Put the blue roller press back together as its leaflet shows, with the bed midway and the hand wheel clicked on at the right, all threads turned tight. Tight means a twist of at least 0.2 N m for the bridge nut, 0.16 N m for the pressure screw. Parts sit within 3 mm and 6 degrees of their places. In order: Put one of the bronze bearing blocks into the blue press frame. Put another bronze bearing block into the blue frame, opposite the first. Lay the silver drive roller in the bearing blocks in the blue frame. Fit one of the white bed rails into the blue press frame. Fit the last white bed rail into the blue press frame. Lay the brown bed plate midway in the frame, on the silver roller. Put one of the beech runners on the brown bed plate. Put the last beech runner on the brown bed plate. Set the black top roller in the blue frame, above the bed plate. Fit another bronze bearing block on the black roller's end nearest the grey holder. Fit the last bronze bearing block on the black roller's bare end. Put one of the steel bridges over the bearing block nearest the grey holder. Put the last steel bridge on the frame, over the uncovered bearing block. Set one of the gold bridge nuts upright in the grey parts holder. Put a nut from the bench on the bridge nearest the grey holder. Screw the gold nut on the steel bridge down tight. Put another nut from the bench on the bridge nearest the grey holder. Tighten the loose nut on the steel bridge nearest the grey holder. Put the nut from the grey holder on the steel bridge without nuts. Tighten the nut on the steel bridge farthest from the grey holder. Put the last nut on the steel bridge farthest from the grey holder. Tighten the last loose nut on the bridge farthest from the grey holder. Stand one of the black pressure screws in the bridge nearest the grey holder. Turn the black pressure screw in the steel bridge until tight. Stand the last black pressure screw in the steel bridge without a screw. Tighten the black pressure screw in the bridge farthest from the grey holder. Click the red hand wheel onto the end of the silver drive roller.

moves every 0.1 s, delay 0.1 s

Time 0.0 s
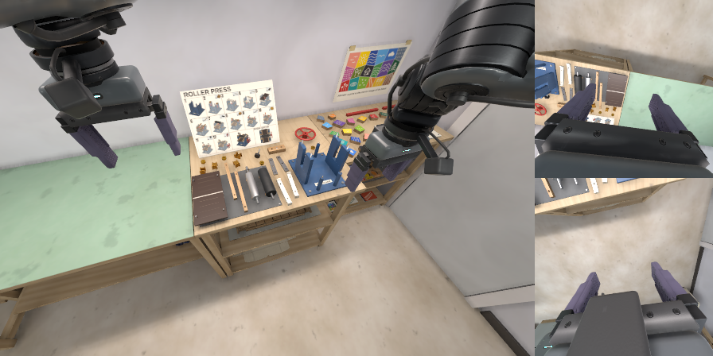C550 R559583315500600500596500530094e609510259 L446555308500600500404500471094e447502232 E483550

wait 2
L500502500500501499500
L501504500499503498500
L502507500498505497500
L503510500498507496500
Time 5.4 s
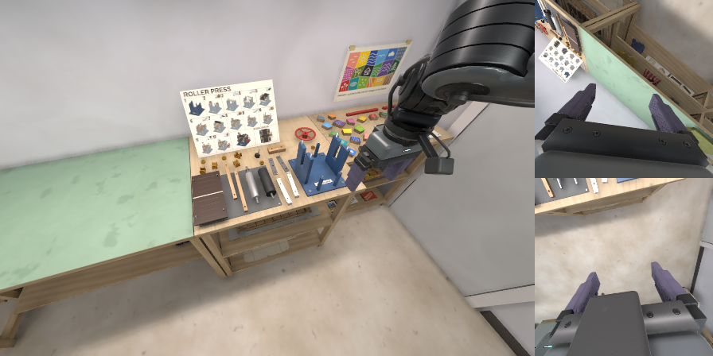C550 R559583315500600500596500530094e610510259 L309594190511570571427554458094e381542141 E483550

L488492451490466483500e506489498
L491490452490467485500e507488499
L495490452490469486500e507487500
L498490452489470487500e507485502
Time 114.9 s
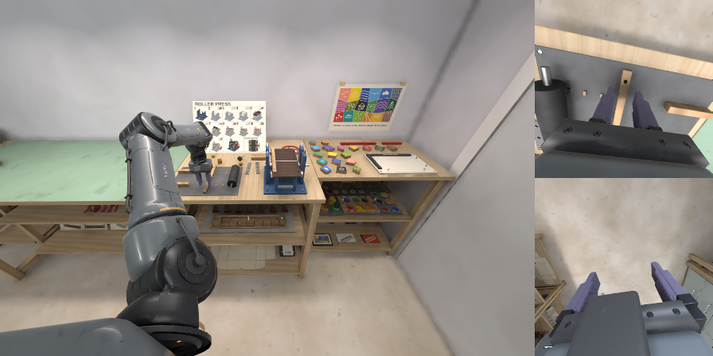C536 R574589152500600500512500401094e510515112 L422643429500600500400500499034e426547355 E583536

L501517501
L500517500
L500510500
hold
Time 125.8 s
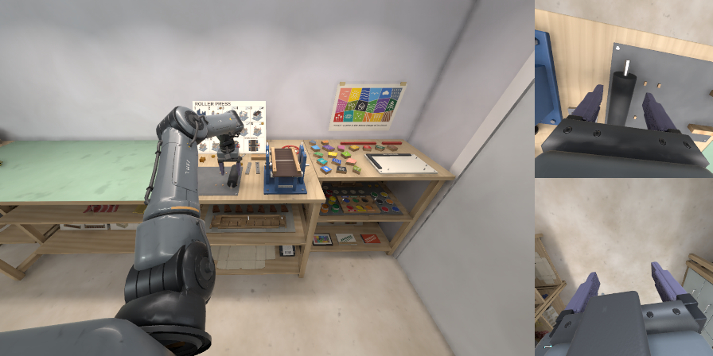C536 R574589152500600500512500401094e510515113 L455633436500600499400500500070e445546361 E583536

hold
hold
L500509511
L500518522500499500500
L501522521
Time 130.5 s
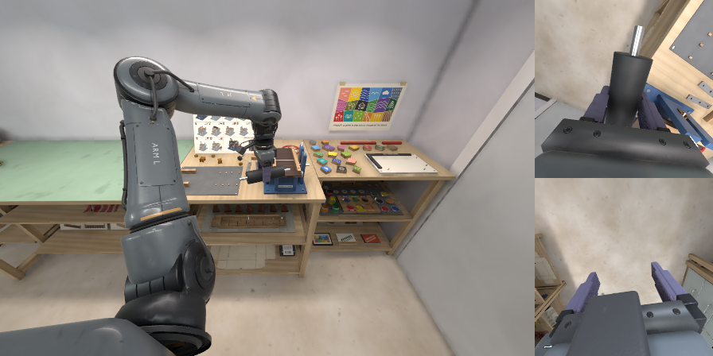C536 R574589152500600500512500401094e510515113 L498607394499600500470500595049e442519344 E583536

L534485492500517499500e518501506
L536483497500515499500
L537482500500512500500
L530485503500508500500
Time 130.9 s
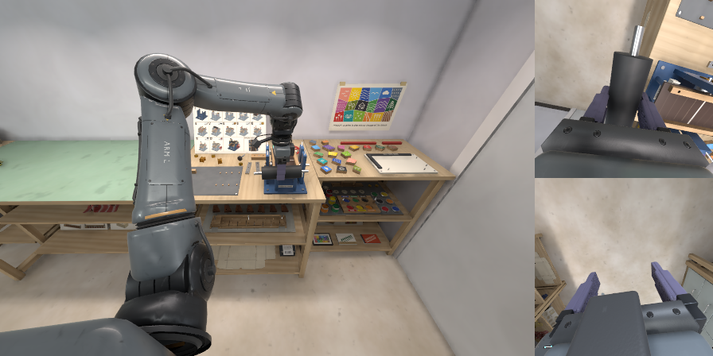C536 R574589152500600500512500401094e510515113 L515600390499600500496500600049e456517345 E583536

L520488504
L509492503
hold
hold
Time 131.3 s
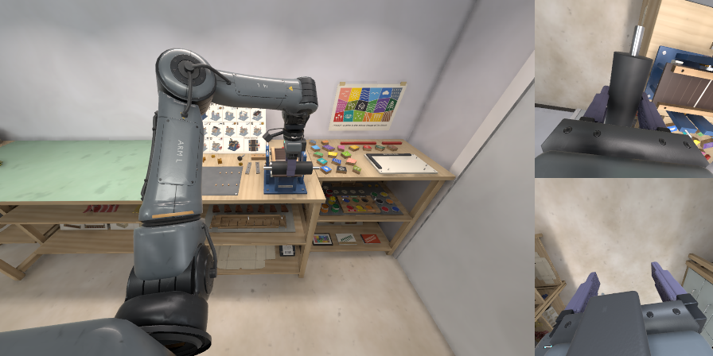C536 R574589152500600500512500401094e510515113 L521598391500600500499500600049e461517344 E583536

hold
hold
hold
L500497501
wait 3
B501504500
L500497501 B502513500
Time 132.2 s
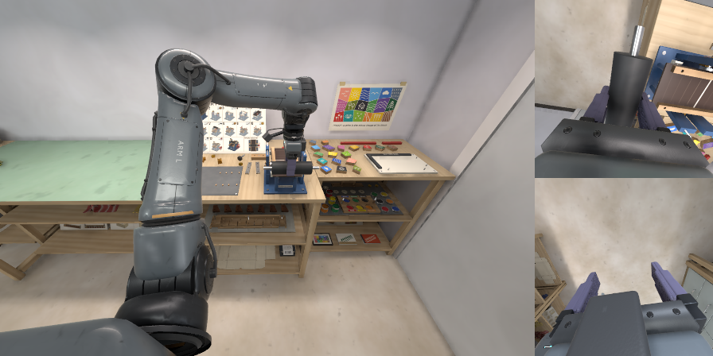C536 R574589152500600500512500401094e510515113 L521598391500600500499500600049e461517345 E583536

B503526500
L500496503 B504538500
B505549500
B506556500
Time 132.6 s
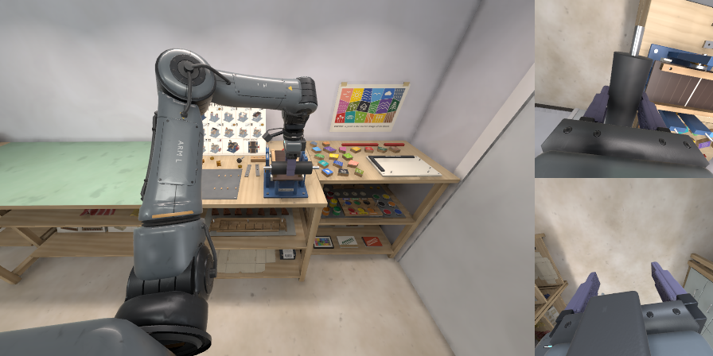C537 R574588152500600500512500401094e510515113 L521598392500600500499500600049e461517344 E583536

B507560500
B507560500
B507557500
B506551500
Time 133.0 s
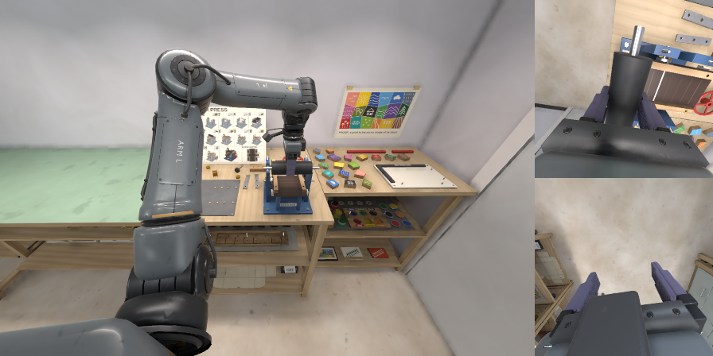C536 R574589152500600500512500401094e510515113 L521598392500600500499500600049e461517344 E583536

B505543500
B504532500
B502519500
hold
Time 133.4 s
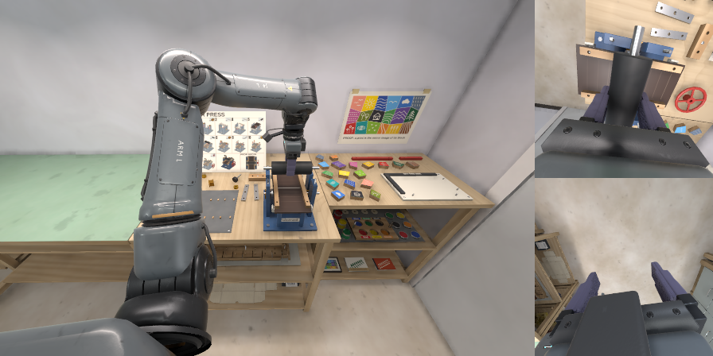C536 R574589152500600500512500401094e510515112 L521597392500600500499500600049e461517344 E583536

hold
hold
hold
hold
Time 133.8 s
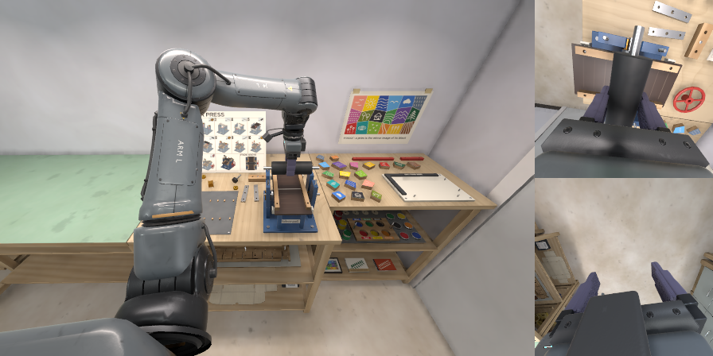C536 R574589152500600500512500401094e510515113 L521598392500600500499500600049e461517344 E583536

hold
L500506501
L500515502
L500517501
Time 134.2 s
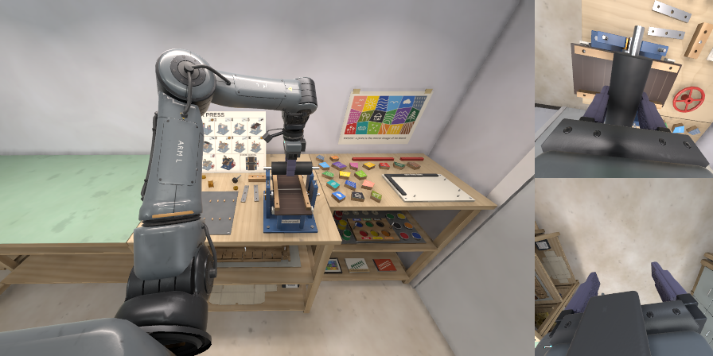C536 R574589152500600500512500401094e510515113 L521599392500600500499500600049e461517345 E583536

L500512500
L500505501
hold
hold
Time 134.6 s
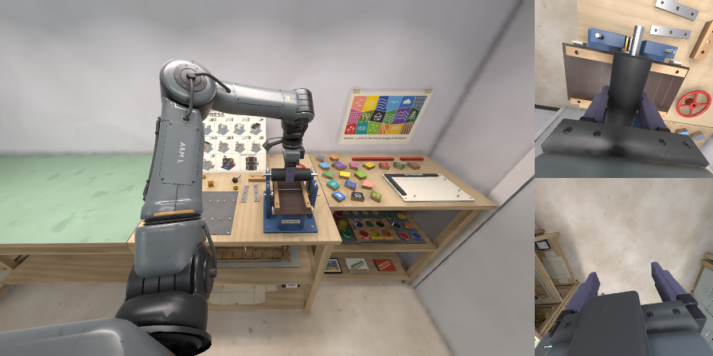C536 R574589152500600500512500401094e510515113 L520606392500600500499500600049e460520348 E583536

hold
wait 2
L501497499
hold
hold
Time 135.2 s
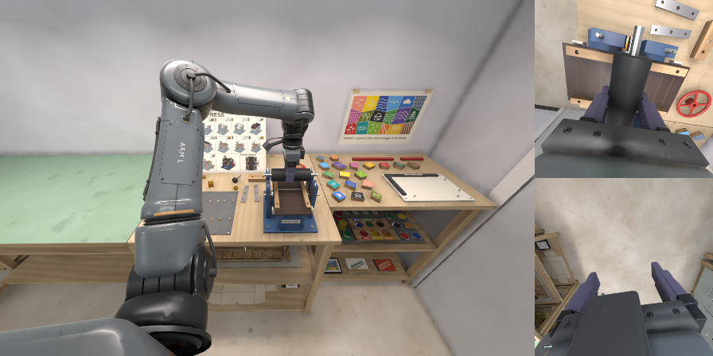C536 R574589152500600500512500401094e510515113 L521606392500600500499500600049e460520348 E583536

L500497501
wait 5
L501508500
L501519500
L500519500
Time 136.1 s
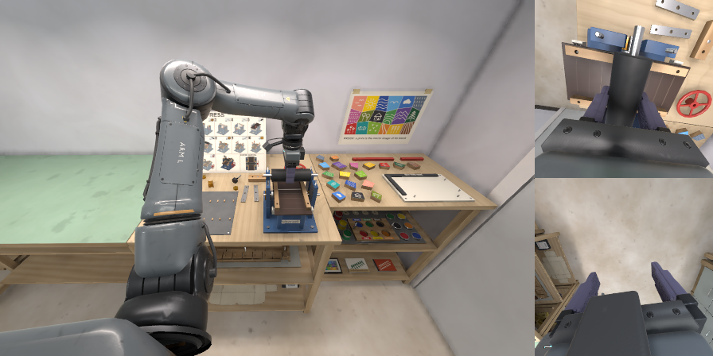C536 R574589152500600500512500401094e510515113 L521607392500600500499500600049e460521349 E583536

L500513501500500500515
L501505501
hold
L500500500
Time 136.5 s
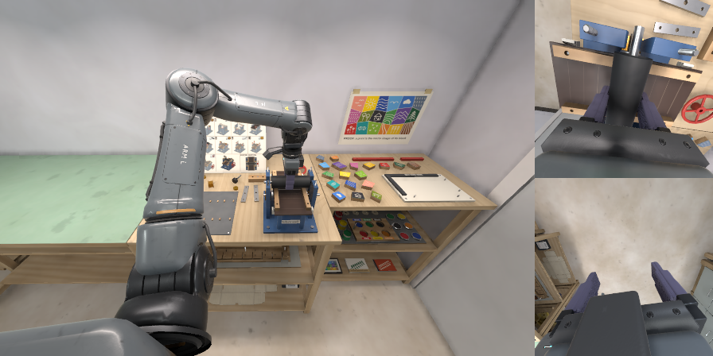C536 R574589152500600500512500401094e510515113 L521614392499600500499500600049e460525351 E583536

hold
hold
hold
hold
hold
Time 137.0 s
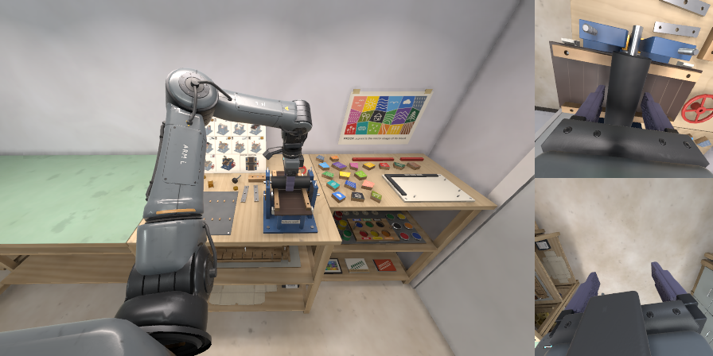C536 R574589152500600500512500401094e510515113 L521614392500600500499500600064e460525351 E583536

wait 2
L500501499
hold
L500500500
hold
L500498500
L500489500
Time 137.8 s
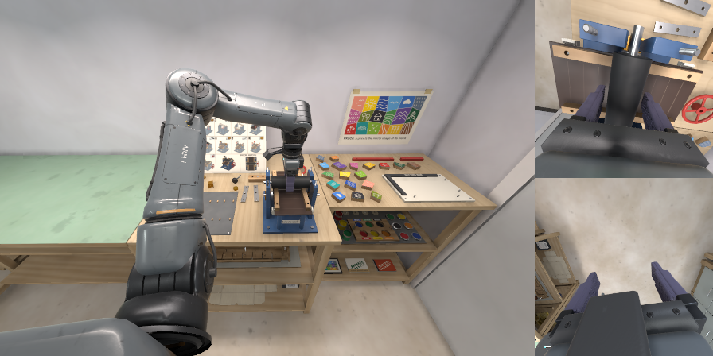C536 R574589152500600500512500401094e510515113 L521614392499600500499500600064e459525351 E583536

L500477500
L499468500500502500500
L499466499500505500500
L497477495500511500500
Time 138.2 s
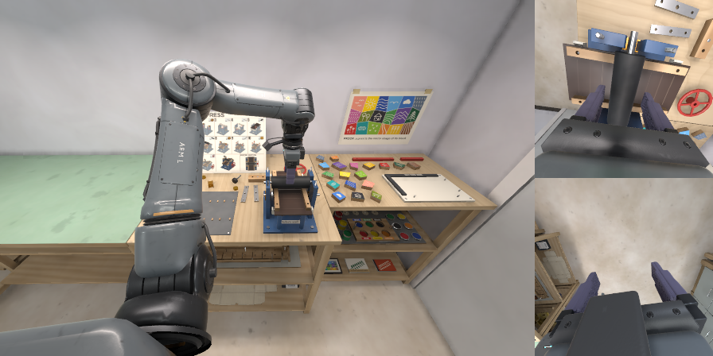C536 R574589152500600500512500401094e510515113 L521602391500600500503500600064e460519346 E583536

L495492491500516500500
L494500490500517500500
L495501491500518500500e489501500
L495502491500518500500
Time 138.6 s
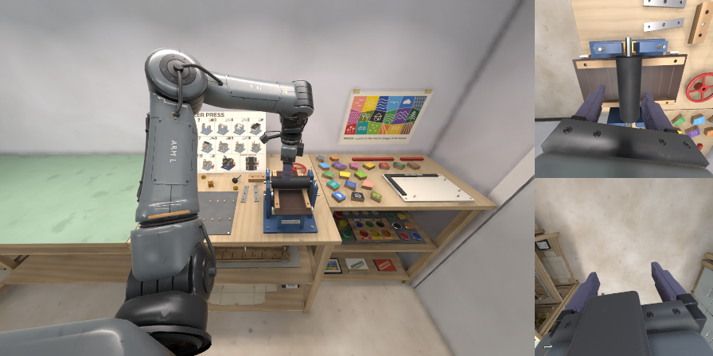C536 R574589152500600500512500401094e510515113 L519600388500600500525500597064e457517344 E583536

L495503490500518500500
L495503490500518500500
L494503490500518500465e491501499
L494503490500518500500e490501499
